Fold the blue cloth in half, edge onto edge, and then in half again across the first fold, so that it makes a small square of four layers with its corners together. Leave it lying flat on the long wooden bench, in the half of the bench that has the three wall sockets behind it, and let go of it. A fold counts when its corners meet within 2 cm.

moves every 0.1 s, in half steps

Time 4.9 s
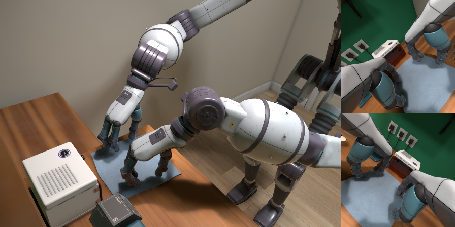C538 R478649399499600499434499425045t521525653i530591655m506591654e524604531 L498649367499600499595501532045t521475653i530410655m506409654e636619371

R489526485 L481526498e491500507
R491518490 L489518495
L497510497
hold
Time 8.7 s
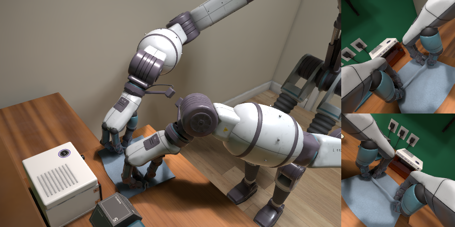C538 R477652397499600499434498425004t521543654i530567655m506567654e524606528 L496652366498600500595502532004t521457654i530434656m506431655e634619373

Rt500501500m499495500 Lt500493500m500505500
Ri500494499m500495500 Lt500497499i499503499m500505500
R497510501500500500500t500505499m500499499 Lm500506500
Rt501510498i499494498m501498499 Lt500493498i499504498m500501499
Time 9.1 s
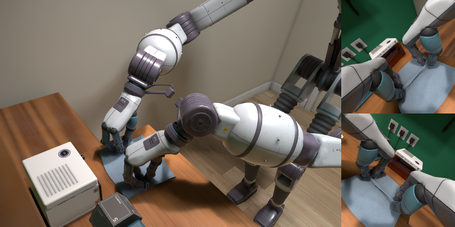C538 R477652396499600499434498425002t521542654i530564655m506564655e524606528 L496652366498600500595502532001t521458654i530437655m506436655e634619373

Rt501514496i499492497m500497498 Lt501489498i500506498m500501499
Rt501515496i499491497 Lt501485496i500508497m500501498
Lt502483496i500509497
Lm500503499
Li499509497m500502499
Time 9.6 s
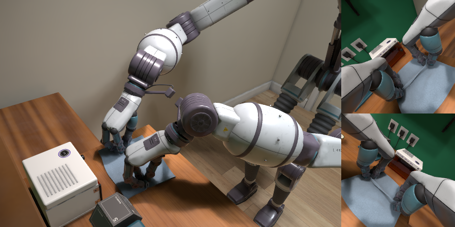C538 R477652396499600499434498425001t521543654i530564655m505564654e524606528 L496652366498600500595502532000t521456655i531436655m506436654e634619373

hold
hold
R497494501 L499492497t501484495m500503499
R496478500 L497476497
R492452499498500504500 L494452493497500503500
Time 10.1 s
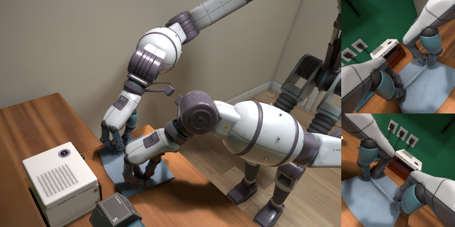C538 R476649396499600499434498425001t521543654i530564655m505564654e524605528 L495650366498600500595502532000t521456655i531436655m506436654e634619372

R491434496495500507500 L492434492495500507500
R488426493494500508500e489484500 L489426491494500508500
R483430488494500508500e490486493 L484430487494500508500
R474438485494500508500e488484488 L477440483494500508500
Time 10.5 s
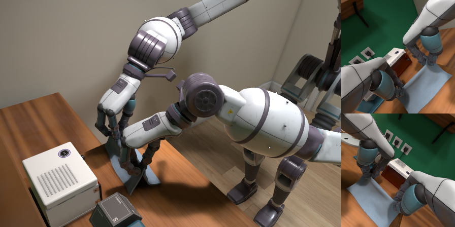C538 R473635394493600495434491425001t521543654i530564655m505564654e521602528 L493635364493600496594508532000t521456655i531435656m506436654e632616370

R472450484494500508500e488484488 L476448481494500508500
R476462485494500508500e491490490 L477460483494500508500
R481470488494500508500e494494493 L482470486494500508500
R490484493e497498497 L491486492
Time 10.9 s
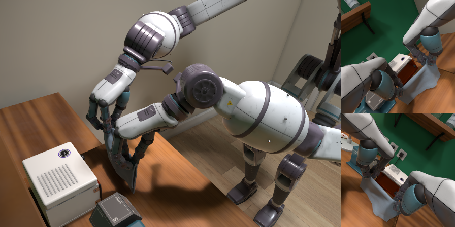C538 R469627391488599491435485426001t521543654i530564655m505564654e519599526 L488628361487599492594515532000t521456655i531435656m506436654e629613368

hold
Rt501514496
hold
hold
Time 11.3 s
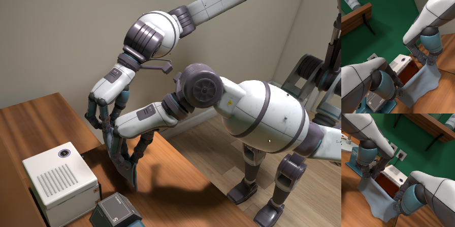C538 R468627391487599491435485426001t521543654i530564655m505564654e519599526 L488627360487599492594515532000t521456655i531435656m506436654e629612368

hold
hold
hold
hold
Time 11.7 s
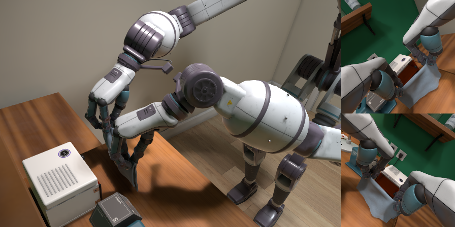C538 R468627391487599491435485426001t521543654i530564655m505564654e519599526 L488627360487599492594515532000t521456655i531435656m506436654e629612368

hold
hold
hold
hold
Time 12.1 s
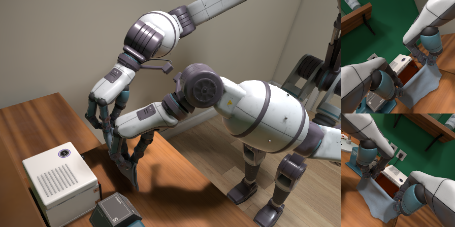C538 R468627391487599491435485426001t521543654i530564655m505564654e519599526 L488627360487599492594515532000t521456655i531435656m506436654e629612368

hold
hold
hold
hold
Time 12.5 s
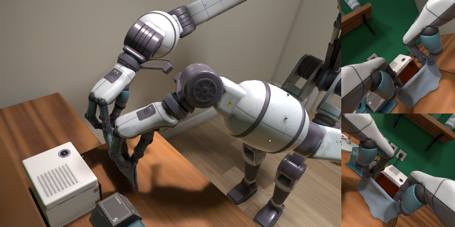C538 R468627391487599491435485426001t521543654i530564655m505564654e519599526 L488627360487599492594515532000t521456655i531435656m506436654e629612368

R507508505499498502500 L507508503499500502500
R513516510501496503500 L516516509496500505500
R523528517501496503500 L526528515495500507500
R528532521499496502500 L531532520495500507500
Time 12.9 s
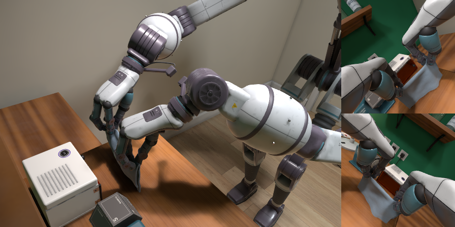C538 R471630393486599490437484424001t521543654i530564655m505564654e520600528 L491631363483598490593519531000t521455654i531435656m506436654e633616369

R533538525499496502500 L533538520496500505500
R533538525499494502500 L534538523496500505500
R533538525499494502500 L534538523496500505500
R535540526499496502500 L536538522496500505500e549526508
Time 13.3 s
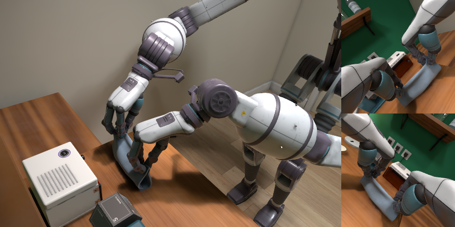C538 R478637398485598489440482422001t521543654i530564655m505564654e523603536 L497638367480597487592523531000t521455654i531435656m506436654e642622372

R535538526499496502500 L536536522498500506500
R535538524498496504500e523518534 L536536522497500507500
R535536526501496503500e523518534 L536536522
R537536527501496503500 L536534522497500503500
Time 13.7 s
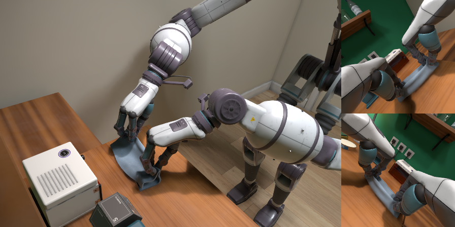C538 R485644402483598488442480421001t521543654i530564655m505564654e527606542 L504645372476596485591528530000t521455654i531435656m506436655e651628374

R533528525 L534528521
R532528522 L533526520
R526522520 L526520515
R520516515 L519514512
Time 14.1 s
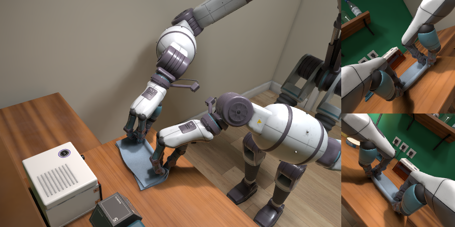C538 R490649406483598488443480421001t521543654i530564655m505564654e530608548 L510649375475596484591528530000t521455654i531435656m506436655e658631377

R511510509t501509497i500496498m501501499 L510508507t501491497i499505498m500498499
Rt500500499i500507500m500509500 Lt500501498i499494500m500491500
Rt500494499i500514500m500514500 Lt500507499i499486500m500486500
Rt500493499i500514498m500513500 Lt500507499m500487501
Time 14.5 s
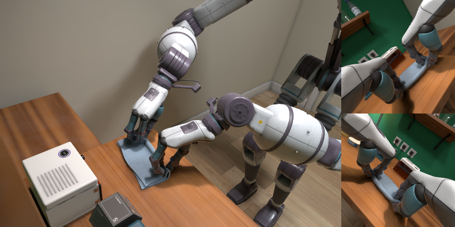C538 R492650407483598488443480421008t522542653i530570656m506572654e531608549 L511650376476596484591528530007t521457653i530432657m506428654e660632377

Ri500512498 Lt500507500i500487497
Rt500497500i500505499 Lt500503500i500494498
Ri500501500 Li500498500
Ri500499501
Rt500501500 Li500501500
hold
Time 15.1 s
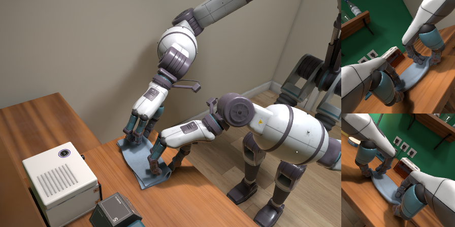C538 R492650407483598488443480420023t522537653i530580655m506580654e531608549 L511650376476596484591528530022t521464653i530421654m506420655e659632377

hold
hold
R498476504t500499500i500501500m500501500 L500486500500508500500t500501500i500498500m500499499
R498452506t500497500i500502500m500502500 L499474502499516497500t500502500
R492442508501498498500 L496468500499528493500i500497500m500497500
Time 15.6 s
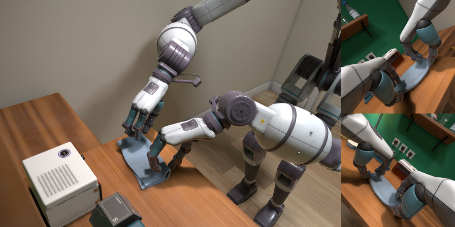C538 R491644408483598488443480420025t521535653i530581655m506581654e530606549 L511647376476596485593527523025t521465653i530419654m506420654e659630374

R492454509502498494500 L493474501499534491500t500502500
R484460513504498495500t500499500i500501500m500502500 L490478498501538492500t500503500i500498500m500497500
R480464515504498495500t500498500i500502500 L488482502501540492500t500502500
R477468518504496495500i500502500m500502500 L487482499502540490500t500503500i500497500m500497500
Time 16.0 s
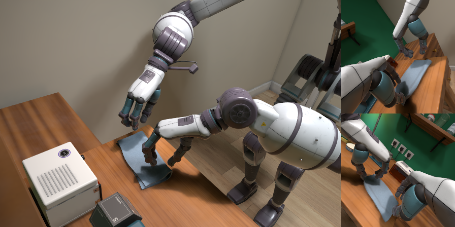C538 R488636410486599490443484419029t521533653i530583655m506583654e525600551 L509643377479597490598521498030t521468653i530417654m506416654e656621363

R475472522503496493500 L485482500502540490500t500501500i500498500m500499500
R470476524503498493500t500498500i500502500m500502500e488476512 L483482499502540490500t500503500i500497500m500497500
R468480523502498494500 L481484503499540491500t500502500m500499500
R468486523504498495500t500497500i500502500m500502500 L480486502499540491500t501504500i500497500m500497500
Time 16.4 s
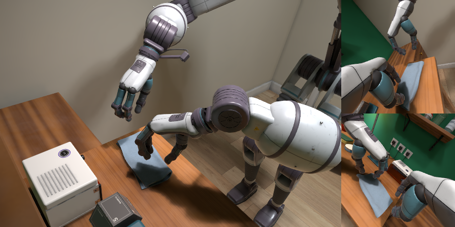C538 R483631415490599492445488418033t521531653i530585655m506585654e523595553 L506639377483598495595515471035t521470653i530414654m506414654e650610353

R467488525504498495500t500498500 L478488501501540492500t501502500i500499500m500499500
R465490526504496495500t500498500i500502500m500502500 L476488501502540490500t500503500i500497500m500497500
R465492526504496495500 L478490501500540489500t500501500i500499500
R462496527504498495500t500498500i500503500m500502500 L478492501499540491500t500503500i500496500m500496500
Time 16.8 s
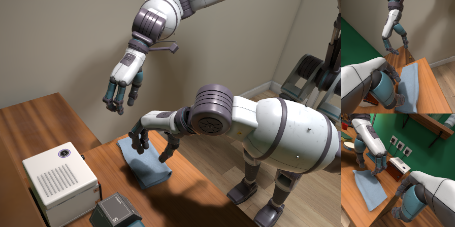C538 R476630421494600495446492416037t521530653i530587655m506587654e520590556 L502637377489599499584509446041t521473653i530411654m506411654e640602350

R466498524502498494500i500502500 L478494501499538491500t500502500i500499500m500499500
R468498523502498494500t500497500i500502500m500502500 L477496503500538489500t500504500i500496500m500497500
R471498522504498495500 L478496501500538489500t500502500i500499500m500499500
R476500516504498495500t500497500i500502499m500503500 L480498500499538491500t500504500i500496500m500496500
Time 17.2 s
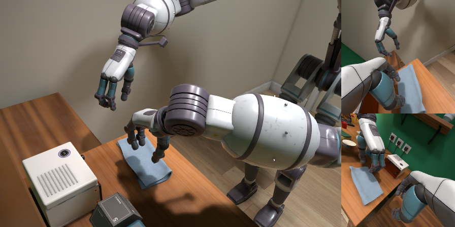C538 R470629425497600498447496415042t521527653i530589655m506589654e519586558 L498637378496600501567504426047t521476653i530408654m506408654e627595352

R482502512503496497500i500502499 L487502501499536491500i500498500
R491502505502498496500i500502500 L493502501501524494500
R497500503
R500498500500500500500
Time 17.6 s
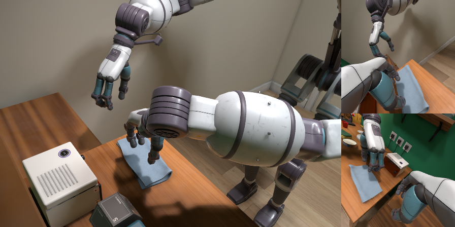C538 R468630427500600499448499415045t521525653i530591655m506591654e518585558 L496637378499600502555502417052t521478653i530406654m506406654e619591355

hold
hold
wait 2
L501502498
hold
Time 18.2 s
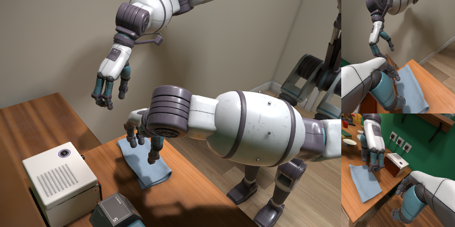C538 R468630427499600498448498414045t521525653i530591655m506591654e518585558 L496637378499600502556502417052t521478653i530406654m506406654e619591355

hold
hold
L503514512500502500500
L506528522500504500500
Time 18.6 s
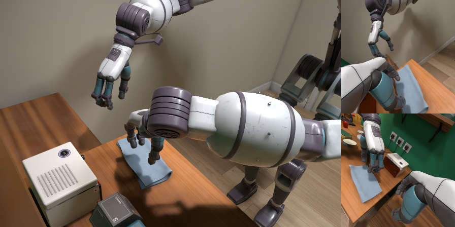C538 R468629426499600498448498414045t521525653i530591655m506591654e518585558 L497639379499600502555502417052t521478653i530406654m506406654e619591355

L507544534500504500500
L503546534500504500500e503518512
L500550535500504500500
L494548528
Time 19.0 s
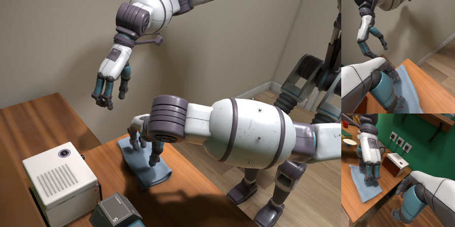C538 R468629426499600498448498414045t521525653i530591655m506591654e518585558 L497648386499600502553502415052t521478653i530406654m506406654e619595358

L495540522500504500500
L496526514
L496510505
hold
